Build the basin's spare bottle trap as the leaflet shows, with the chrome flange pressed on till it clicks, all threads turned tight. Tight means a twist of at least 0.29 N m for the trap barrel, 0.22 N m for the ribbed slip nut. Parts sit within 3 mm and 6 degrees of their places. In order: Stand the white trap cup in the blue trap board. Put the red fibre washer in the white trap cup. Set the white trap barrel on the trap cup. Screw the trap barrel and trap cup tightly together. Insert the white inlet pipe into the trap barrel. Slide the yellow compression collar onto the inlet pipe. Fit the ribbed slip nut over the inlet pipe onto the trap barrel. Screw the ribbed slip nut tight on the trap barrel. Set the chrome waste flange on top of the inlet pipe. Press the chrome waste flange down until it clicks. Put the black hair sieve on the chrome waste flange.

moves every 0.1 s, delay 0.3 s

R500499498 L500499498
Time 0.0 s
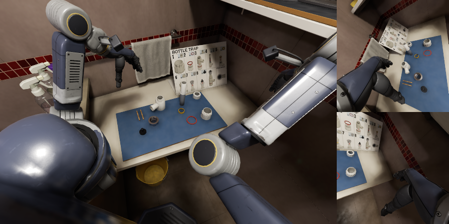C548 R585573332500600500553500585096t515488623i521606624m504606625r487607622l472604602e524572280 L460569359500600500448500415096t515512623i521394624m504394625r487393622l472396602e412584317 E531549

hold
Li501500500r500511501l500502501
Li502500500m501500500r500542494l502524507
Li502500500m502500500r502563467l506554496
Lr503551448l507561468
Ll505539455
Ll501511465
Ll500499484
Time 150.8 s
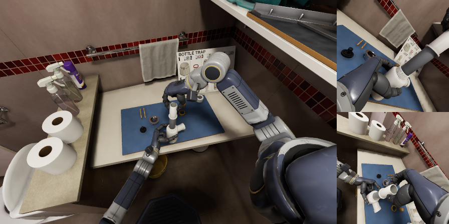C551 R502602340498600497411500545024t514526624i524565626m506565625r490543556l478542551e584594303 L502650339587514547548500412051t516490624i524424626m506423625r490458556l478459551e443627222 E486552

R499522499
R499521499
R499520499
R500517499
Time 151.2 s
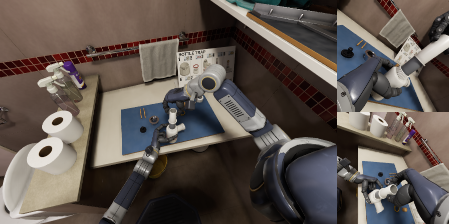C551 R502611340498600497411500545024t514526624i524565626m506565625r490543556l478542551e584599298 L501650339587514547548500412051t516490624i524424626m506423625r490458556l478459551e443627222 E486552

R500513499
R499509498
R500505499
R500502499
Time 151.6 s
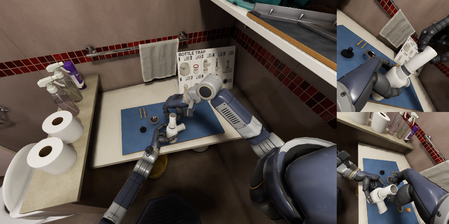C551 R502620340498600497411500545024t514526624i524565626m506565625r490543556l478542551e584604293 L502650339587514547548500412051t516490624i524424626m506423625r490458556l478459551e443627222 E486552

Rt504525492
Lt501463492r500499499l500499500
hold
Rt502520494i498487495m500492497
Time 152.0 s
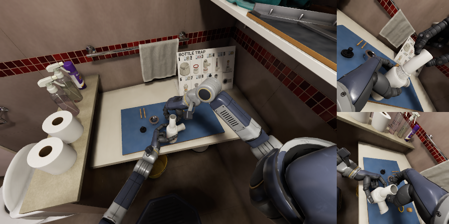C551 R502622340498600498411500545024t514526624i524565626m506565625r490543556l478542551e583605291 L502650339587514547548500412051t516490624i524424626m506423625r490458556l478459551e443627222 E486552

Rt500507499i499495499m500497499
R500499499t500499500i500501500m500501500
Rt500498500i500502500m500502500
R499498499t500498500i500503500m500504500
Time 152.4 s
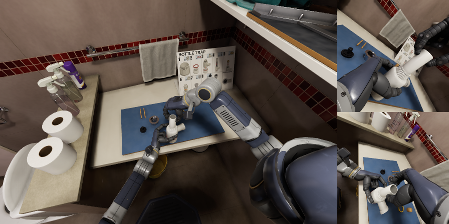C551 R502622340498600498411500545024t515526624i524565626m506565625r490543556l478542551e583605291 L502650339587514547548500412052t515490624i523424626m506423625r490457556l478458551e443627222 E486552

R499492499t500497500i500504500m500504500
R500486501t500490499i500513499m500512500r500498504l500500503
R504484510t500488499i500515499m500513500r500499504l500499503
R508490522t500491500i500511500r500498507l501498506
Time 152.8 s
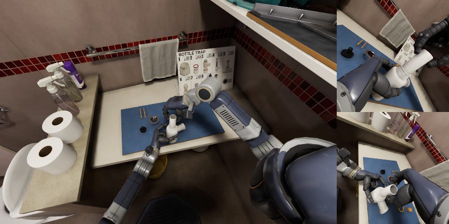C551 R502621340499600497411500545030t515523625i524568626m506568625r490543556l478542551e583605291 L502650339587514547548500412051t515490624i523424626m506423625r490457556l478458551e442627222 E486552

R512512533501499500500l500499503e502494505
R515535539r500500504l500500503e499502498
R516546540501500500500r500500502l500500502e495506497
R515548539r500500502e492505501
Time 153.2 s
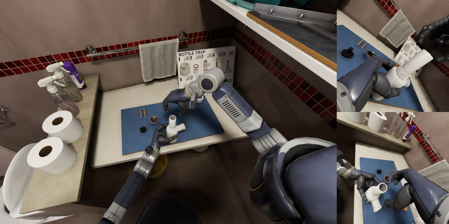C551 R505617347498600498411500545055t515512624i524582625m506581625r490541562l479540556e584601296 L501650339587514547548500412051t515490624i523424626m506423625r490457556l478458551e443627222 E486552

R514548539502500499500e489503506
R515547540r500500502l500500501e487501511
R515546539502501499500e484498515
R513542535
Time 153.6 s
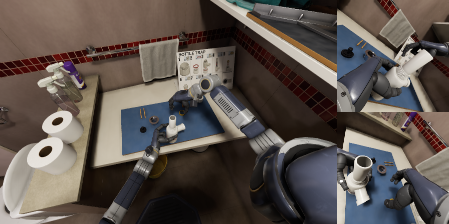C551 R512638365499600498410500544056t515511625i524583626m506582625r490541565l478540558e582602296 L501650339587514547548500412051t515490624i523424626m506423625r490457556l478458551e443627222 E486552

R509530524l501499501
R505516513
R502506505
hold
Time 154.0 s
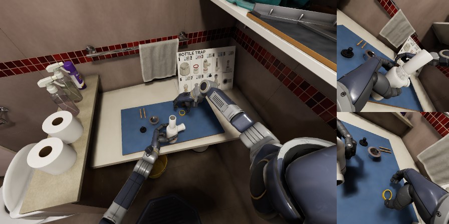C551 R519657382500600499411500545056t515511625i524583626m506582625r490541566l478540559e575602302 L502650339587514547548500412051t515490624i523424626m506423625r490457556l478458551e443627221 E486552

R499499499
hold
hold
hold
R499504499
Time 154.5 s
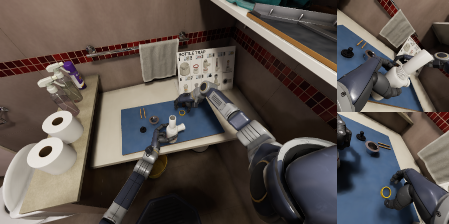C551 R519660384500600500411500545056t515511625i524583626m506582625r490541566l479539560e572601304 L502650339587514547548500412051t515490624i523424626m506423625r490457556l478458551e443627221 E486552

R499509498 Lt503462492i499519496m499519494
R499513498
R500514498
R500511498
R499507499
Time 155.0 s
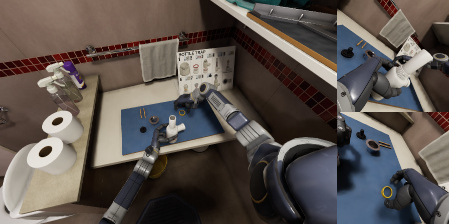C551 R519663384500600500411500545056t515511625i524583626m506582625r490541566l479539560e572602304 L502650339587514547548500412051t515490624i524424626m506423625r490457556l478458551e443627221 E486552

R499503499
hold
Rt500501500
hold
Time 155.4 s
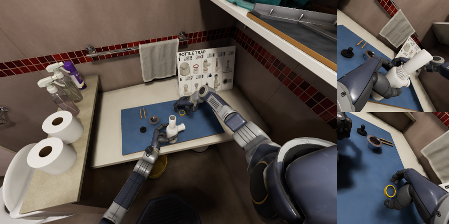C551 R519667384500600500411500545057t515510625i524582626m506582625r490541566l479539560e570603304 L502650339587514547548500412052t515490624i524424626m506423625r490457556l478458551e443627222 E486552

Rt500504500i500496500m500496501
Rt500505500i500495500
Rm500495500
Rt500504500i500495500m500494500
Rt500504500i500494500
Rt500504500i500494500m500495500
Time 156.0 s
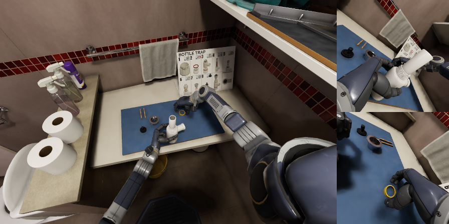C551 R519667385500600500411499545051t515514625i524578626m506580626r490541566l479539560e570603304 L502650339587514547548500412052t515490624i524424626m506423625r490457556l478458551e443627222 E486552

Rt500505500i500494500m500494500
Rt500505500i500494500
Ri500494500m500494500
Rt500506500i500494500m500494500
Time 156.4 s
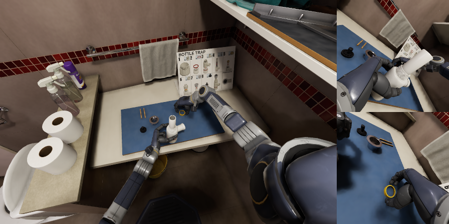C551 R519667385500600500411499545043t515516625i524572626m506576626r490541566l479539560e570603304 L502650339587514547548500412052t515490624i524424626m506423625r490457556l478458551e443627222 E486552

Rt500503500i500493500m500494500
Rt500502499i499498499m500494499
Rm500494499
R501502498500499499500t500504499i499497499m500499499
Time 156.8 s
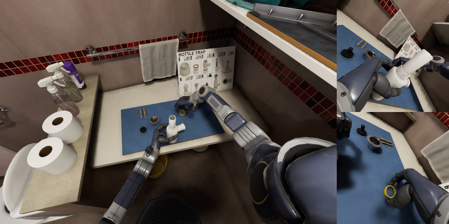C551 R519667385500600500411500545036t515517625i524567626m506569626r490541566l479539560e570603304 L501650339587514547548500412052t515490624i524424626m506423625r490457556l478458551e443627222 E486552

Rt501509499i500493499m500499499r500500499l500500499
Rt501513499i499491499m500497499r500500497l500500498
R500501498t501515498i499490498m500494498l501500497
R500497497r500500497
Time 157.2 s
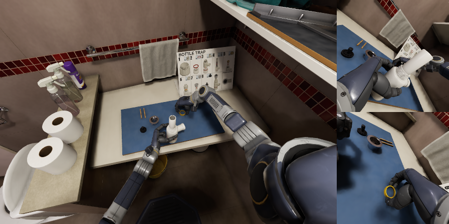C551 R519667385500600501410500544034t515517624i524566626m506566625r490541566l479539560e570603304 L502650339587514547548500412052t515490624i524424626m505423625r490457556l478458551e443627222 E486552

R501493497r500500497l501501497
R500485499r500500497
R500480499r500500497l500500498
R500483499r500500497l500500498
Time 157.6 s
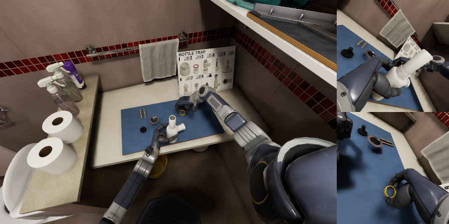C551 R519666384500600500410500544032t514518625i525565626m506566625r490541563l479539557e570603304 L502650339587514547548500412051t515490624i524424626m505424625r490457556l478458551e443627221 E486552

R499488499e505495503
R499493499r500501497l500501498
hold
hold
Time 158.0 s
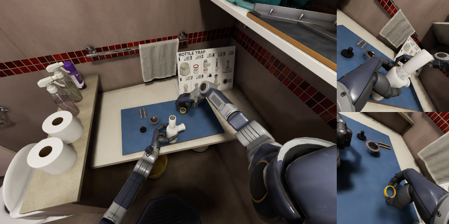C551 R519659384500600500410500544032t514518625i525565626m506566625r490540560l479540554e572602304 L502650339587514547548500412051t515490624i524424626m505423625r490457556l478458551e443627221 E486552

R499491498r499501499l500501499
R499480498500500501500
R500462499500500502500
R500445499501500503500t502514497r500501499l500501499
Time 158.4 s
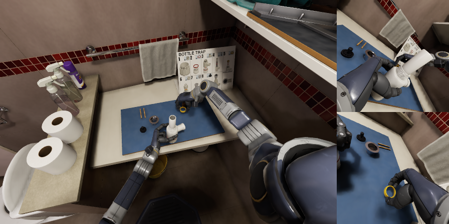C551 R519658384500600500410500544032t514518625i525565626m506566625r490541557l479540552e573600304 L502650339587514547548500412051t515490624i524424626m505423625r490457556l478458551e443627221 E486552

R500437498501500504500e514482505
R499436495501500505500e514481506
R496438487501500505500e513486502
R492444476500499505500e513492497
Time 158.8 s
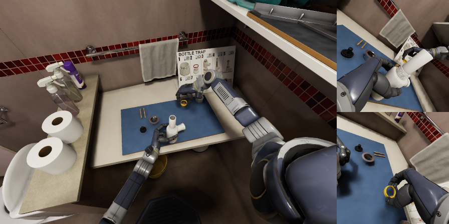C551 R519639384497600501410496544032t514518624i525565626m506566625r490542556l478542551e577598305 L502650339587514547548500412051t515490624i524424626m505423625r490457556l478458551e443627221 E486552

R485458461500499506500e512503489
R480474449501500506500e510514480
R478488442501500505500e507522473
R477497440500499505500e502525471
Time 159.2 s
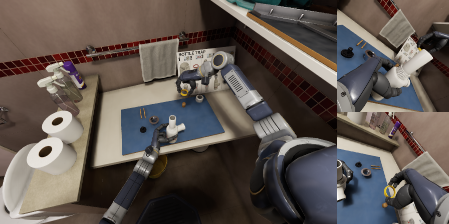C551 R517613377489599503411489544032t514518624i525565626m506566625r490543556l478542551e583592305 L502650339587514547548500412051t515490624i524424626m505423625r490457556l478458551e443627221 E486552

R477501441500499504500e498525471
R479503446500500503500e496523472
R486506465500500502500
R493508484500499501500
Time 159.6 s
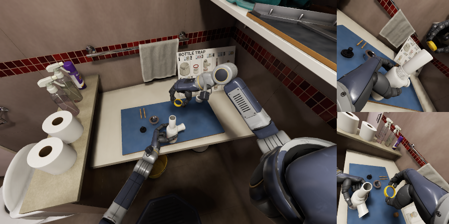C551 R507609352481598504412481543032t515518624i525565626m506566625r490543556l478542551e587600294 L501650339587514547548500412051t515490624i524424626m505423625r490457556l478458551e443627222 E486552

R497506495
hold
hold
hold
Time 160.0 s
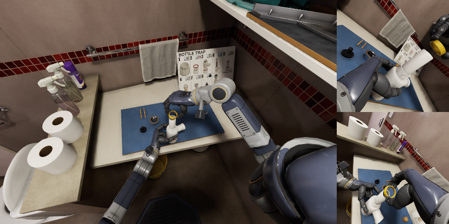C551 R502612339478598505412478543032t515518624i525565626m506566625r490543556l478542551e585608284 L501650339587514547548500412051t515490624i524424626m505423625r490457556l478458551e443627222 E486552

R501504497501500501500 Li497519495m500519493
R502508496502501502500
R501507497t503514498i498490497
R500506498
